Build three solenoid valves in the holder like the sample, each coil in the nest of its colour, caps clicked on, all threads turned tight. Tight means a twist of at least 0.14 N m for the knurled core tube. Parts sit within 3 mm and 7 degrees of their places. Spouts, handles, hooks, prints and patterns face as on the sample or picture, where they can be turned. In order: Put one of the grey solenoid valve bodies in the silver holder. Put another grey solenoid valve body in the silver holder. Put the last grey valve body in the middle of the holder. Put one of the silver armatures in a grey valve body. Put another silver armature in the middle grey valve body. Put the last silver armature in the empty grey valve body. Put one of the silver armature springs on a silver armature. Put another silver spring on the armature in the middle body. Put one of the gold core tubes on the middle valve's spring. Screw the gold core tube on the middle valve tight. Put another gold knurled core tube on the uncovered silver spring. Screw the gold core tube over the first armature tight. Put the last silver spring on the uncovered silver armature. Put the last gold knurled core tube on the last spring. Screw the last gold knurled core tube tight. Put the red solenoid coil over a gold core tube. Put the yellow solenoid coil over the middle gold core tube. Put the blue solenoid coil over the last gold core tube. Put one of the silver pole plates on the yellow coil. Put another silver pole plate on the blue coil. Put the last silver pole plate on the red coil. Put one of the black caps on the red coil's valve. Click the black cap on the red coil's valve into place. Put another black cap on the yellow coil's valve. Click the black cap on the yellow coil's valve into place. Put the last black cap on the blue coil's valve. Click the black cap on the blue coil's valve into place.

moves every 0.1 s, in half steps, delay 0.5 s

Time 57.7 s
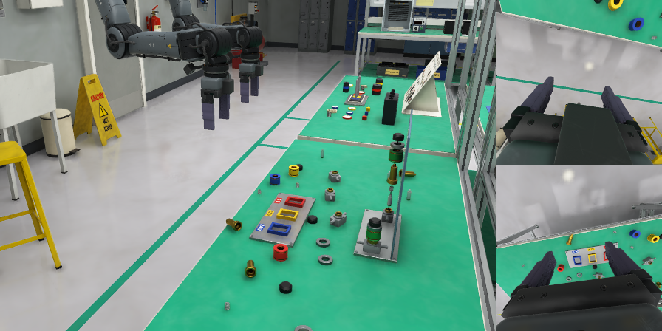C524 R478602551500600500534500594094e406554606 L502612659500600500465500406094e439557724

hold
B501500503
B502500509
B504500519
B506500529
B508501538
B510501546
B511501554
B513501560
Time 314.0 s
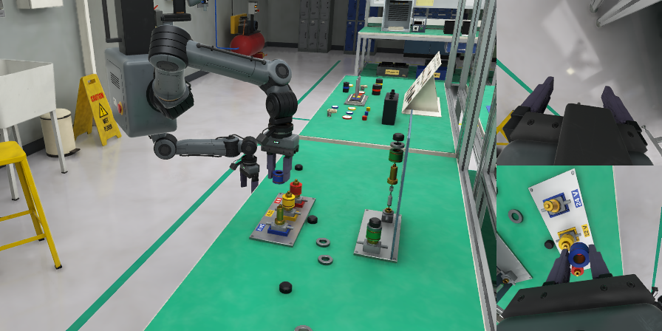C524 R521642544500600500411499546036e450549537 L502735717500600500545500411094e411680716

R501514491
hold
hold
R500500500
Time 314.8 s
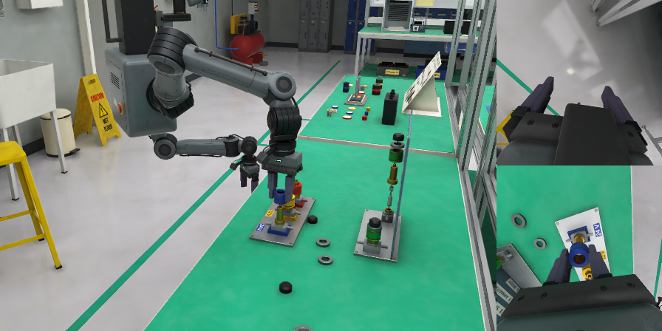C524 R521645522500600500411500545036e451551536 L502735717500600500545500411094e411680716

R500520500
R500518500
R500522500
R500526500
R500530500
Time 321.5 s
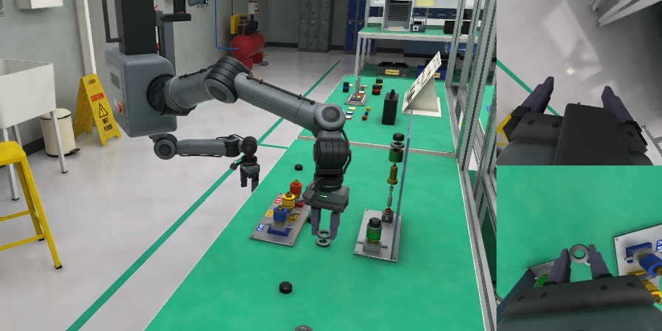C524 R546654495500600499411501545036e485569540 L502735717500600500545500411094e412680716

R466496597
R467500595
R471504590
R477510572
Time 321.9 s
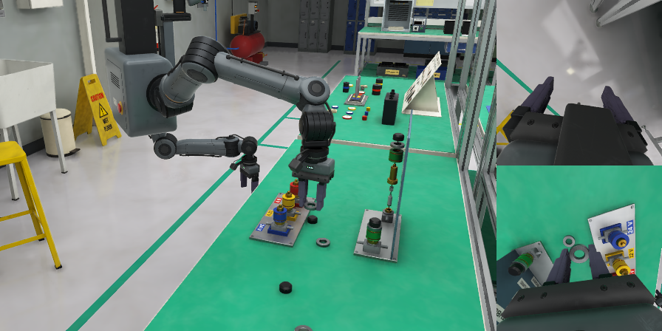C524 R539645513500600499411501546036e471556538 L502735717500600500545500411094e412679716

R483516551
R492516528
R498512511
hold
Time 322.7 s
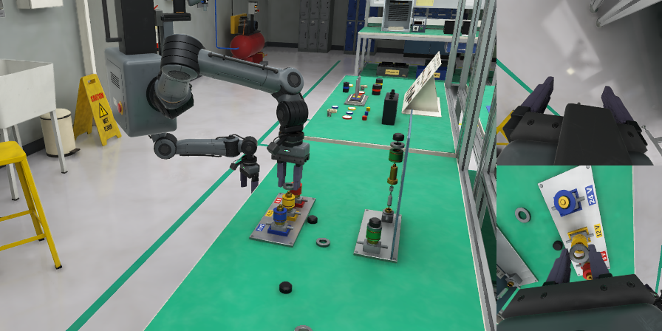C524 R528647543500600500411500546036e458554535 L502735717500600500545500411094e412679716

R500520500
R500522500
R500518500
R500516500
R500514500
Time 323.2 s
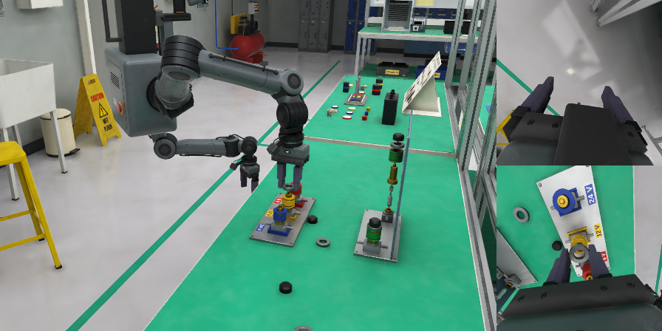C524 R528648543500600500411500546036e458555535 L502735717500600500545500411094e412679716

hold
R500502500
hold
hold
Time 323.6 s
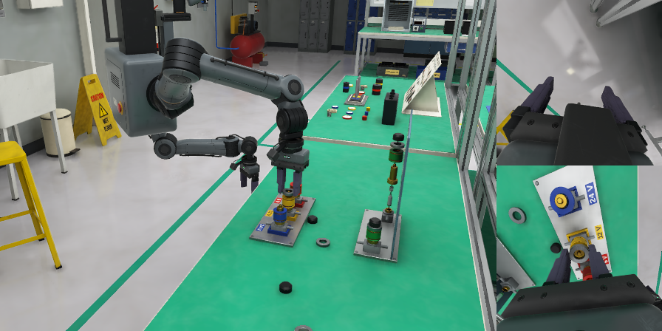C524 R528652543500600500411500546036e459556534 L502735717500600500545500411094e411679716

R500500500500500500515
hold
hold
hold
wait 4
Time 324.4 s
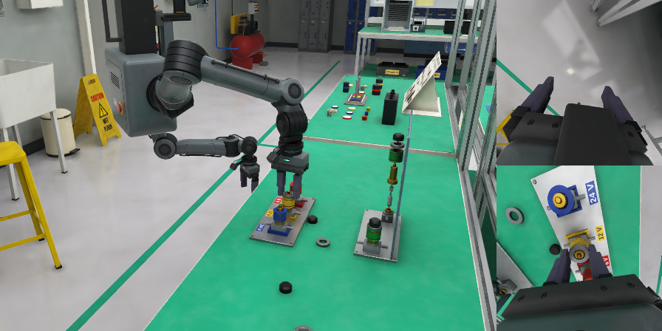C524 R528654543500600500411500546036e459557534 L502735717500600500545500411094e411679716

R500484500
R503468495
R517464473
R531470449500500500504e519486514
R544482428e536494515
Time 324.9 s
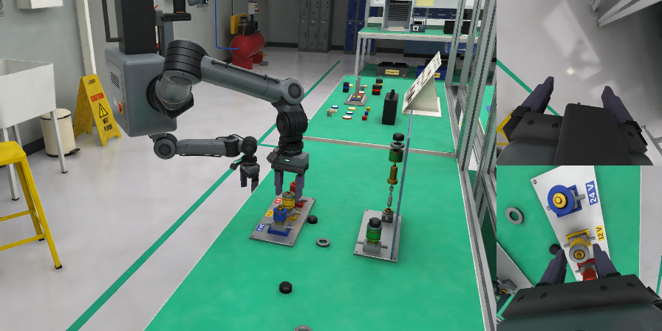C524 R528654543500600500411500546051e459557534 L502735717500600500545500411094e411679716

R552496415
R554512411
R552526415
R546546425
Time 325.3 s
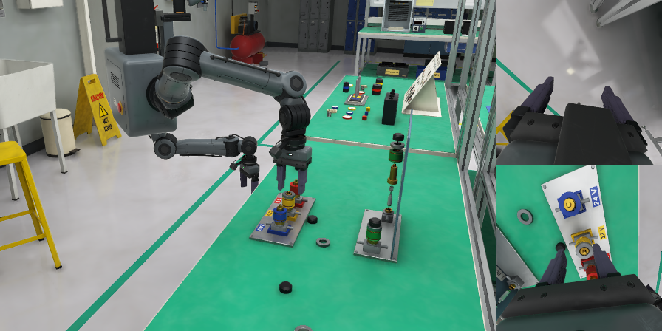C524 R531648539500600500411500546051e459555535 L502735717500600500545500411094e412679716

R538562439
R523566463
R510560483
R504542493
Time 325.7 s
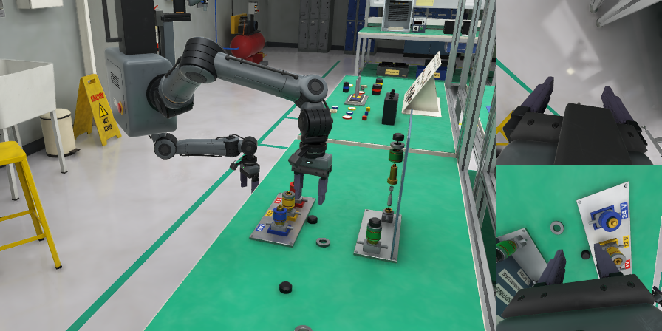C524 R542648521500600500411500546055e470557538 L502735717500600500545500411094e411679716

R501522498
R500508500500500500500
hold
hold
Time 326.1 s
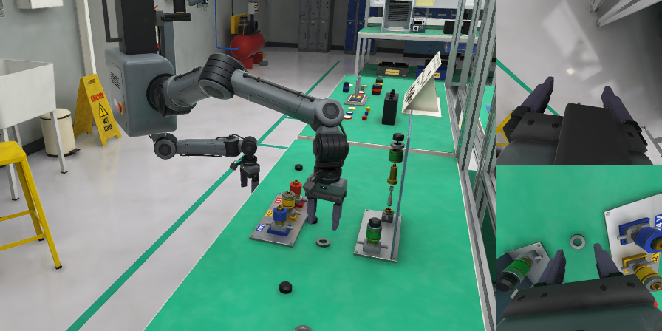C524 R549660509500600500411500545055e482567538 L502735717500600500545500411094e411679716

R500500500
R500502500
R500510500
R500520500
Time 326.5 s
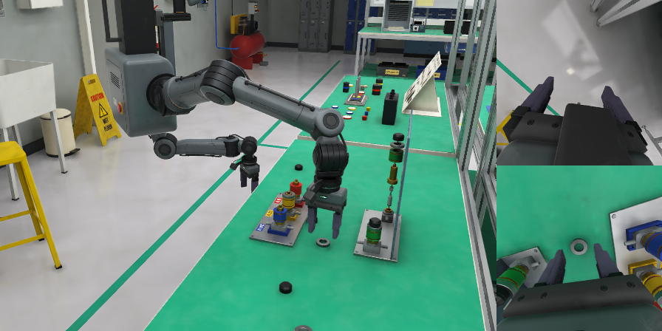C524 R549665509500600500411500545055e483570537 L502735717500600500545500411094e411679716

R500526500
R502528501
R502524501
R500516500
hold
R500502500
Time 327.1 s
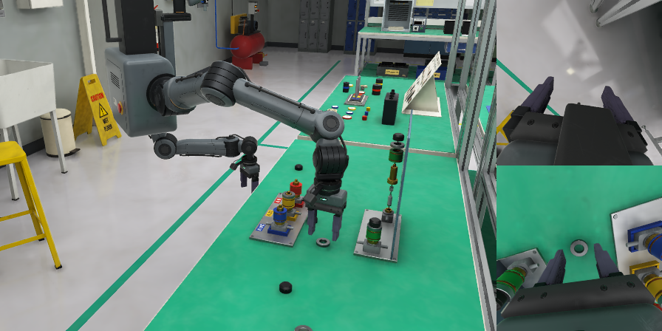C524 R549667509500600500411500546055e483572537 L502735717500600500545500411094e411679716

R500500500500500500470
hold
R500500500
hold
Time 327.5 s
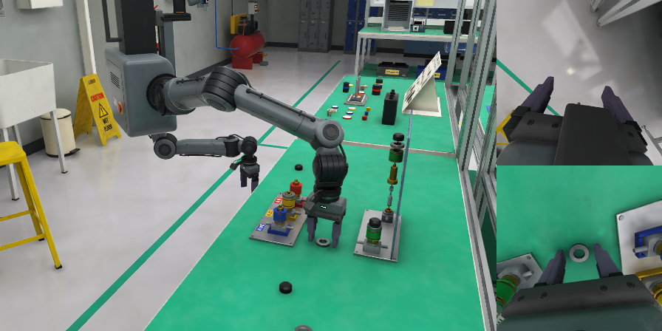C524 R549672509500600500411500545055e484575536 L502735717500600500545500411094e411679716

hold
hold
hold
hold
R500486500500500500490
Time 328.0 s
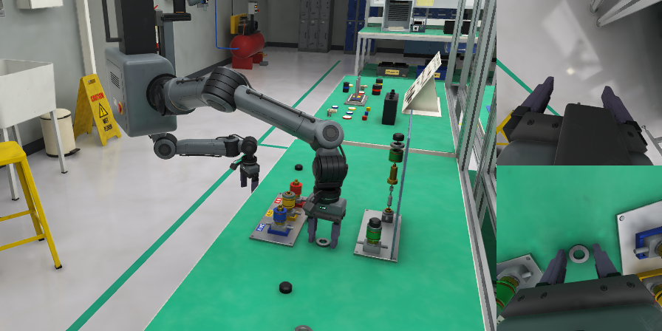C524 R549672509500600500411500545044e484575536 L502735717500600500545500411094e411679716

R500468500
R496442502
R490424505
R477416511
R462416516
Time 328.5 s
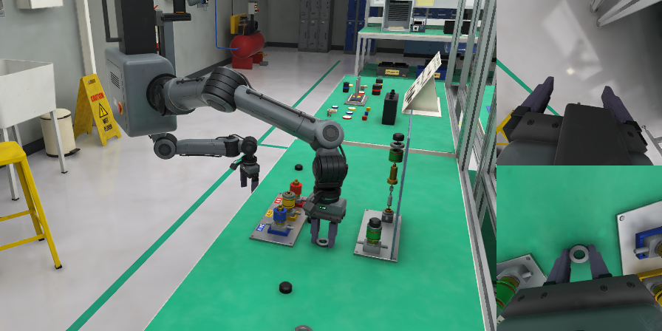C524 R549672509500600500411500545035e484575536 L502735717500600500545500411094e411679716

R442428525e433440501
R427450535e419446497
R418472539
R419490537
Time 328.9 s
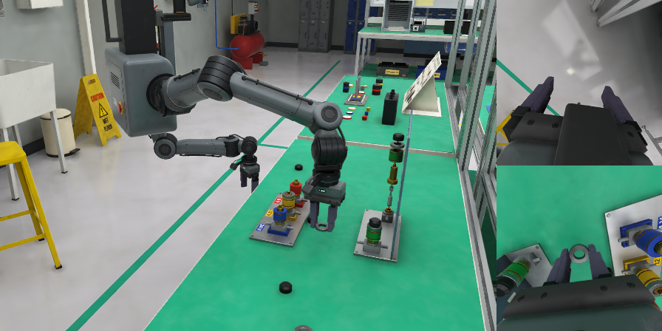C524 R547658510500600500411500545035e481568537 L502735717500600500545500411094e411679716

R433506532
R454516521
R477516511
R495512504
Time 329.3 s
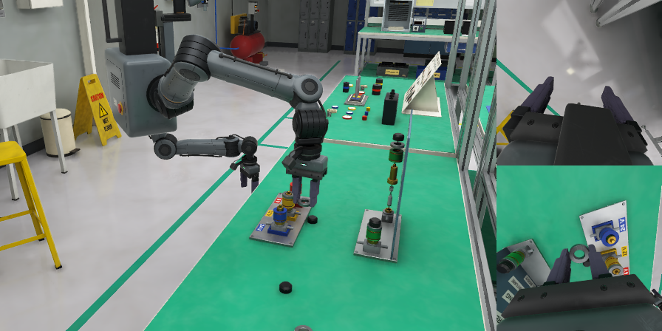C524 R534645516500600500411500545035e466555537 L502735717500600500545500411094e412680716

R500506500
hold
R500500500
hold
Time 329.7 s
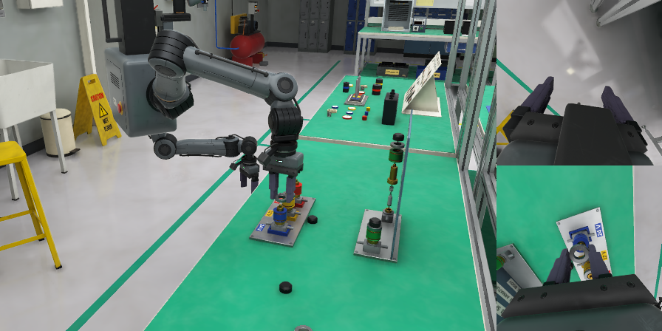C524 R521646522500600500411500546035e451552535 L502735717500600500545500411094e412680716

R502502501
R502510501
R500520500
R500522500
R500518500
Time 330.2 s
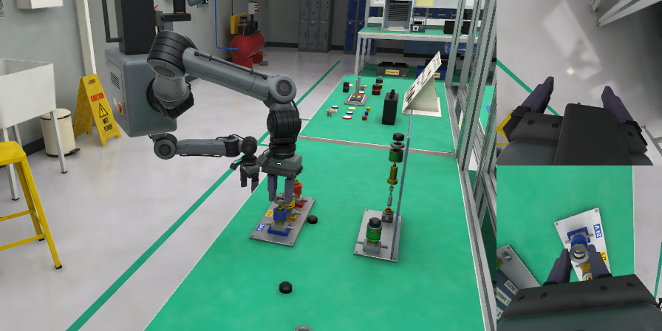C524 R521647522500600500411500546035e451553535 L502735717500600500545500411094e412680716

R500516500
R500514500
hold
hold
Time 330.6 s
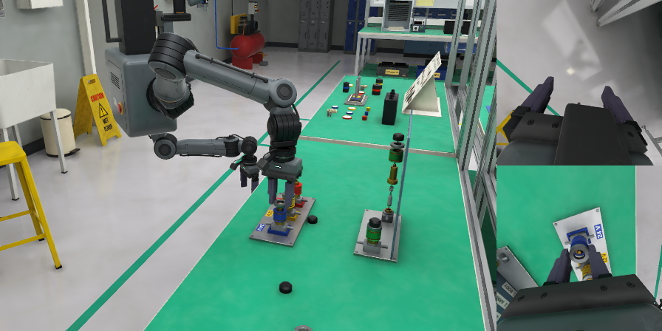C524 R521650522500600500411500545035e451554534 L502735717500600500545500411094e411680716

hold
R500500500500500500515
hold
hold
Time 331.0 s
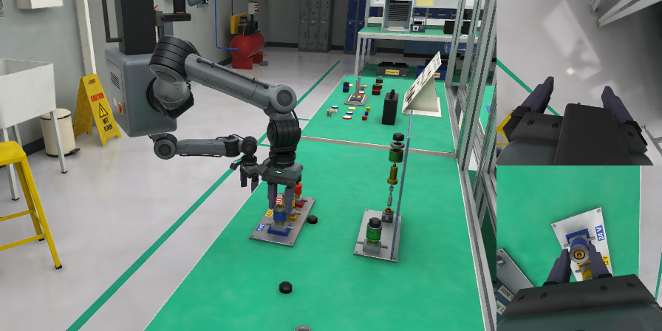C524 R521654522500600500411500545035e452555533 L502735717500600500545500411094e411680716

hold
hold
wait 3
R500484500
R500468496500498500500
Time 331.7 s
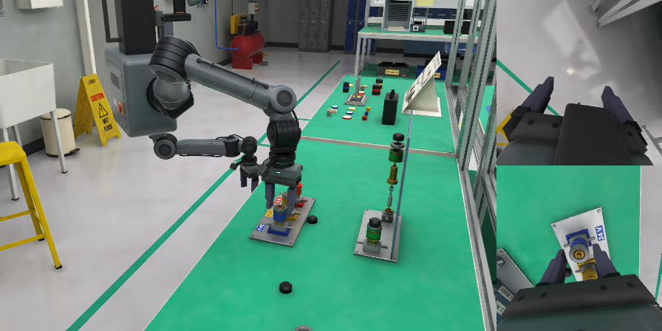C524 R521654522500600500411500545050e452555533 L502735717500600500545500411094e411680716

R503464469494490501500
R504470439490482505504
R506482414487476506500
R507492401485472505500
R507498396483470504500
R508500395482470503500
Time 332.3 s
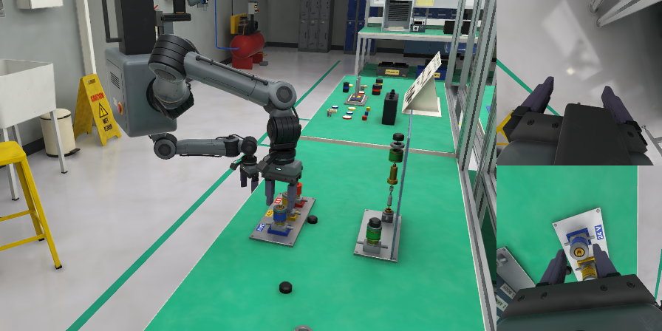C524 R521650522500600500411500545050e452554534 L502735717500600500545500411094e411680716

R507500394480470502500
R507500394480470502500
R508500395481472500500
R508502395482472498500
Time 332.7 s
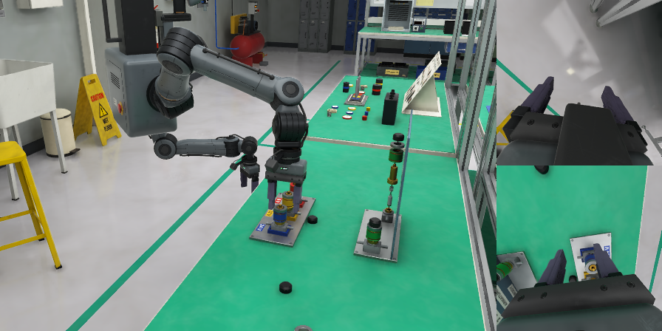C524 R522646505497600491404500529054e458551537 L502735717500600500545500411094e411680716

R507502394482470498500
R507502394480470497500
R508502395482470496500
R507504396482472496500
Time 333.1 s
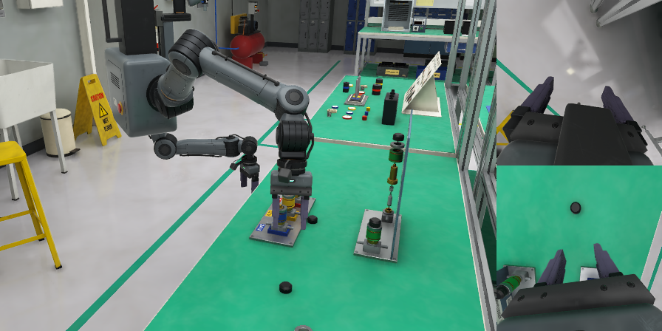C524 R524646482498597477400500506054e465553538 L502735717500600500545500411094e411680716

R507510396483472494500
R509522398484470492500
R505542407484470492500
R505558423484472492500
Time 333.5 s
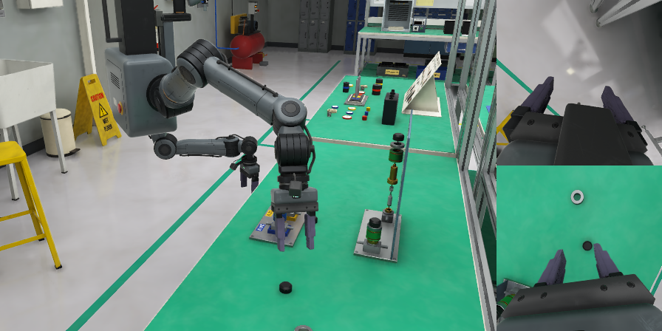C524 R525646458505593465401500484054e469559536 L502735717500600500545500411094e411680716

R506562452486478492500
R506556478490482494500
R505538491493490496500
R504522498498496496500
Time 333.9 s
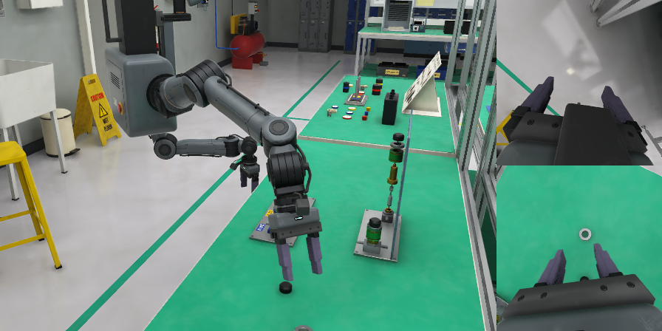C524 R526648436517588456407500463054e472572531 L502735717500600500545500411094e411680716

R501510498
hold
hold
hold
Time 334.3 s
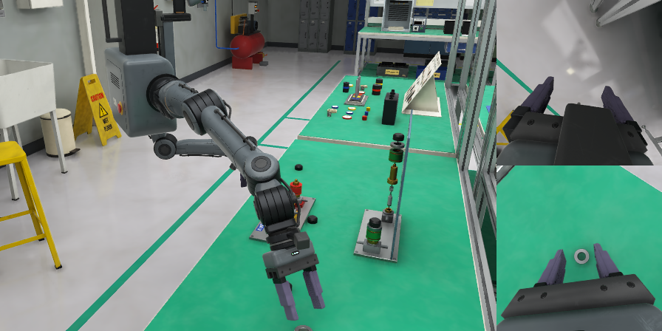C524 R527660424529583452415499447054e472588527 L502735717500600500545500411094e411680716

R500510500
R500520500
R499526502
R499528502
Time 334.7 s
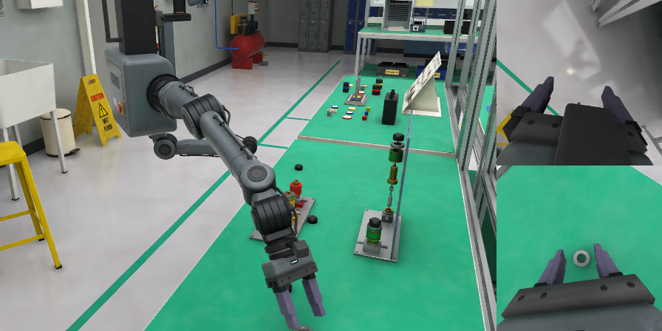C524 R527663424532582452416500446054e471590527 L502735717500600500545500411094e412680716

R500524500
R503516499
R500508500
R500502500
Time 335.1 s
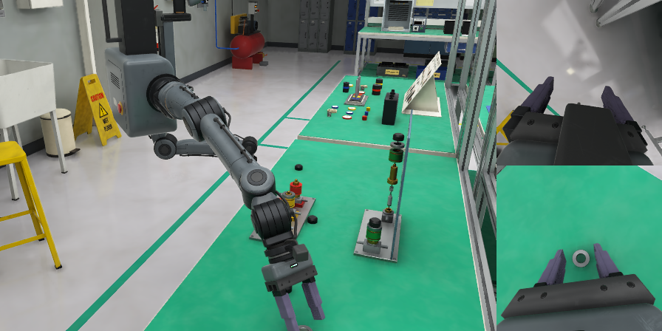C524 R527666424532582452416500446054e471591527 L502735717500600500545500411094e411680716

hold
R500500500500500500470
hold
hold
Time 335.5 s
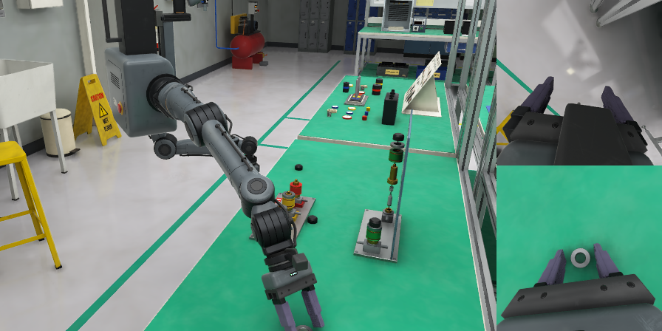C524 R527670424532582452416500446054e472595527 L502735717500600500545500411094e411680716

hold
hold
hold
hold
hold
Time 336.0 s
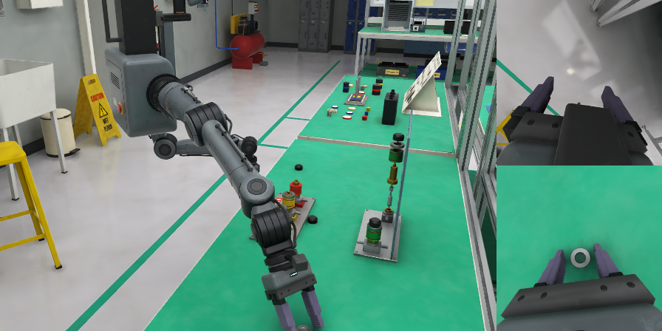C524 R527670424532582452416500446049e472595527 L502735717500600500545500411094e411680716

R500484500
R499462502
R498434508
R501416524
R504414547
R506424570
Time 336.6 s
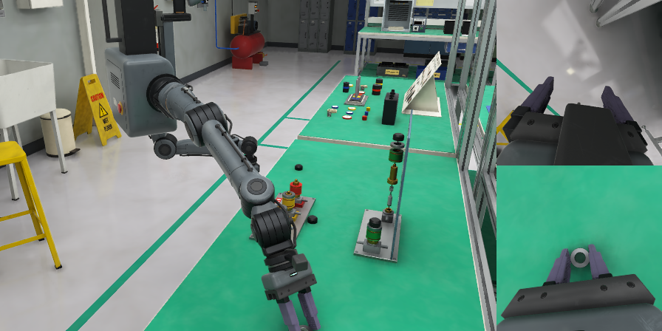C524 R527670424532582452416500446035e472595527 L502735717500600500545500411094e411680716

R508442590
R508458601
R507476607
R507486607
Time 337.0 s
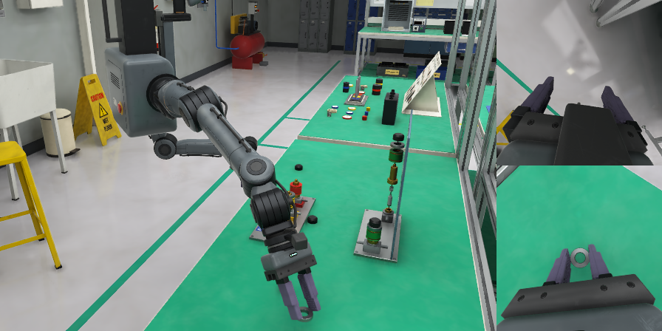C524 R527657426531581451416500446035e468582527 L502735717500600500545500411094e412680716

R507496607
R506500609
R506504609
R506504609
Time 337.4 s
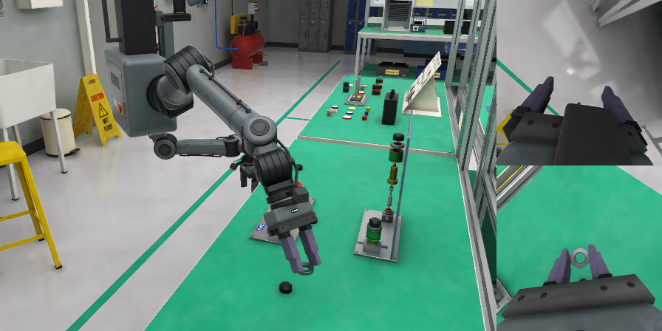C524 R529644445532581451416500446035e460559533 L502735717500600500545500411094e412680716

R506502609
R508502608e490484513
R508504608e482508491
R507502607e477528472
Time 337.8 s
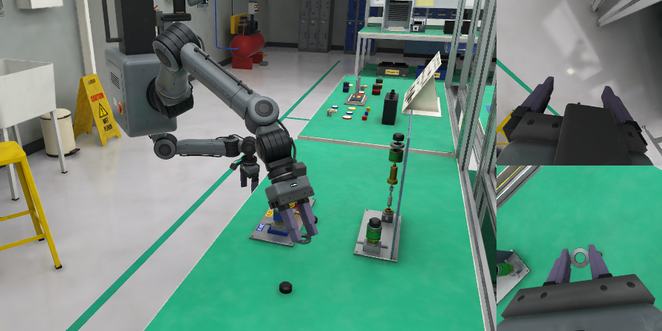C524 R531641469532581451416500445035e454547539 L502735717500600500545500411094e412680716

R507500607500500500500e490532470
R508500608e510534473
R510502610e530526486
R510502610
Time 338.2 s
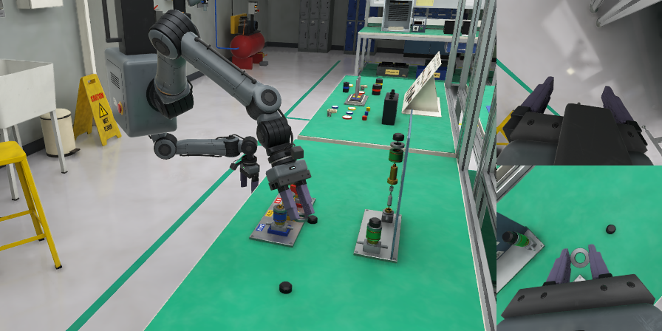C524 R532642493532581451416500445035e451541544 L502735717500600500545500411094e412680716

R508502608
R507502607e566490526
R507502607e572472547
R508504606e574466559
